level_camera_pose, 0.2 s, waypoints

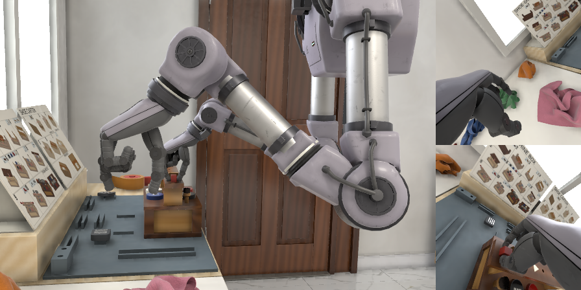R -124 244 1265, -4 99 11, -100 -5 6, 7, tips 15 30 124, 22 59 126, 5 45 63, -12 43 56, -28 40 51. L -133 144 675, 0 100 0, 100 0 -10, 38, tips 15 -10 124, 24 -82 125, 5 -44 74, -11 -40 66, -27 -38 59. Base. Camera 438, 0 12 99, 100 -2 0
R469561566496599511400495506007t500500500i500500500m500500500r500500500l500500500 L467536419500600500600500490038t500500500i500500500m500500500r500500500l500500500 B500500500

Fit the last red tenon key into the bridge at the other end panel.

R469561566496599511400495506016t501493500i501507500m500499505r500498505l500499504 Lt499500500r500500499
